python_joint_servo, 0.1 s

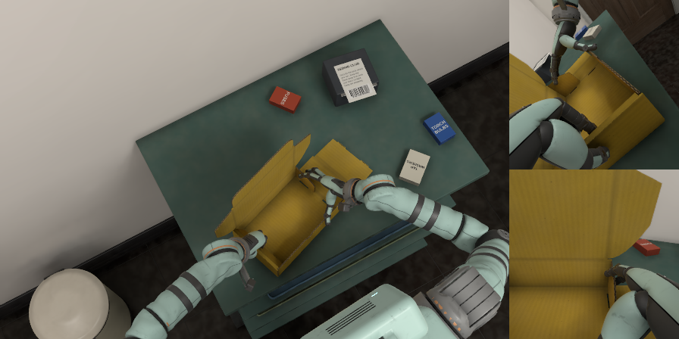R joints 10 43 -17 115 61 -60 73, 453 -192 833, 4 66 -75, 98 -16 -9, 81, tips 15 -31 89, 20 112 89, 0 113 89. L joints 70 40 -79 102 79 -51 21, 432 -6 829, -1 4 -100, -30 95 4, 3, tips 13 -32 103, 15 -59 108, 5 -37 56. Torso joints 248. Base. Camera 37 166 2469, 33 -16 -93, -56 -82 -5
right.servo_j([0.174, 0.752, -0.293, 2.014, 1.060, -1.048, 1.278])
right.gripper.move(0.081)
right.move_thumb(0.015, -0.031, 0.089)
right.move_index(0.020, 0.112, 0.089)
right.move_middle(0.000, 0.113, 0.089)
left.servo_j([1.227, 0.692, -1.385, 1.775, 1.371, -0.887, 0.365])
left.gripper.move(0.003)
left.move_thumb(0.013, -0.032, 0.103)
left.move_index(0.015, -0.059, 0.108)
left.move_middle(0.005, -0.037, 0.056)
torso.move(0.248)
base.move(0.000, 0.000, 0.000)

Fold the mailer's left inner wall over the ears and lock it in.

right.servo_j([0.172, 0.742, -0.301, 1.993, 1.073, -1.017, 1.249])
right.move_thumb(0.010, -0.030, 0.090)
right.move_index(-0.006, 0.123, 0.067)
right.move_middle(0.017, 0.078, 0.098)
left.servo_j([1.239, 0.672, -1.396, 1.749, 1.397, -0.904, 0.364])
left.gripper.move(0.000)
left.move_thumb(0.018, -0.074, 0.085)
left.move_index(0.017, -0.033, 0.094)
left.move_middle(0.005, -0.037, 0.054)
